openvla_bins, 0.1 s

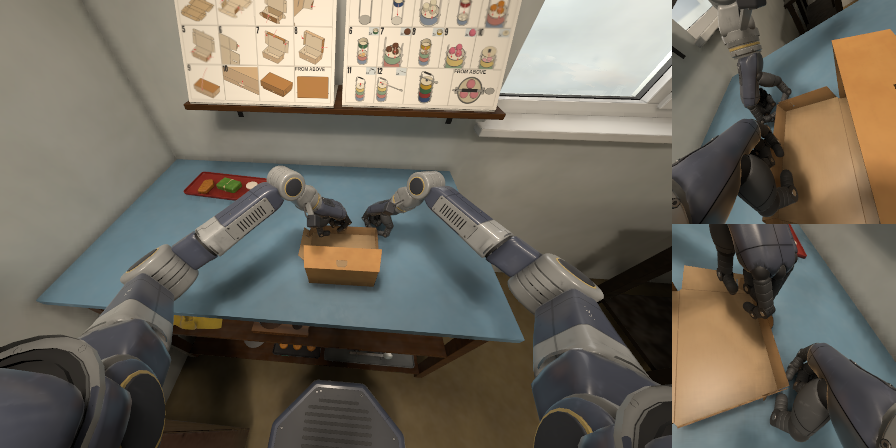R 129 29 726, -1 81 59, -68 -43 59, 9, tips 17 30 106, 18 65 108, 6 43 74, -10 40 66, -21 39 59. L -9 29 679, -3 68 73, -92 27 -29, 10, tips 17 -30 106, 18 -65 108, 6 -43 74, -9 -40 65, -21 -39 59. Base. Head 4 48. Camera 573, 0 -67 -74

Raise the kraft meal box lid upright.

128 128 128 118 127 129 25 128 128 128 128 128 128 128 128 128 128 128 128 128 128 128 117 125 131 127 118 119 26 128 128 128 128 128 128 128 128 128 128 128 128 128 128 128 128 128 128 128 128
